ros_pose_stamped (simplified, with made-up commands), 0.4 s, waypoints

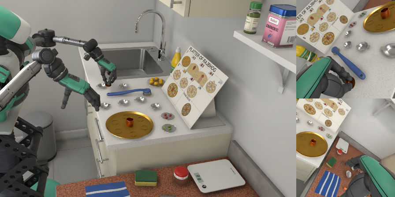R 382 -317 249, 0 0 -100, 100 0 0, 96, tips 15 -12 123, 21 106 124, 4 106 125, -13 107 122, -28 104 102. L 506 229 65, 0 1 -100, -94 34 0, 3, tips 16 -34 125, 24 -51 126, 7 -53 126, -10 -42 59, -22 -41 54. Base. Camera 447 -1250 813, 17 85 -50, 99 -16 6
right_pose: {position: {x: 0.3821, y: -0.3170, z: 0.2490}, orientation: {x: -0.707, y: -0.707, z: 0.001, w: 0.000}}
right_gripper: {position: 0.0960}
right_thumb: {thumb_x: 0.0150, thumb_y: -0.0121, thumb_z: 0.1231}
right_index: {index_x: 0.0211, index_y: 0.1057, index_z: 0.1242}
right_middle: {middle_x: 0.0040, middle_y: 0.1063, middle_z: 0.1253}
right_ring: {ring_x: -0.0125, ring_y: 0.1067, ring_z: 0.1216}
right_little: {little_x: -0.0281, little_y: 0.1044, little_z: 0.1022}
left_pose: {position: {x: 0.5056, y: 0.2287, z: 0.0648}, orientation: {x: -0.574, y: 0.819, z: 0.003, w: 0.000}}
left_gripper: {position: 0.0029}
left_thumb: {thumb_x: 0.0161, thumb_y: -0.0342, thumb_z: 0.1249}
left_index: {index_x: 0.0242, index_y: -0.0508, index_z: 0.1259}
left_middle: {middle_x: 0.0068, middle_y: -0.0534, middle_z: 0.1260}
left_ring: {ring_x: -0.0099, ring_y: -0.0415, ring_z: 0.0589}
left_little: {little_x: -0.0217, little_y: -0.0406, little_z: 0.0535}
base: {forward: 0.0000, left: 0.0000, turn_left: 0.000}

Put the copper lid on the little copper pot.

right_thumb: {thumb_x: 0.0149, thumb_y: -0.0120, thumb_z: 0.1231}
left_pose: {position: {x: 0.5449, y: 0.0775, z: 0.0710}, orientation: {x: -0.574, y: 0.819, z: 0.002, w: 0.006}}
left_gripper: {position: 0.0000}
left_thumb: {thumb_x: 0.0166, thumb_y: -0.0425, thumb_z: 0.1226}
left_index: {index_x: 0.0230, index_y: -0.0471, index_z: 0.1249}
left_middle: {middle_x: 0.0061, middle_y: -0.0495, middle_z: 0.1244}
left_ring: {ring_x: -0.0101, ring_y: -0.0409, ring_z: 0.0594}
left_little: {little_x: -0.0213, little_y: -0.0406, little_z: 0.0535}
base: {forward: 0.0000, left: 0.0001, turn_left: 0.000}
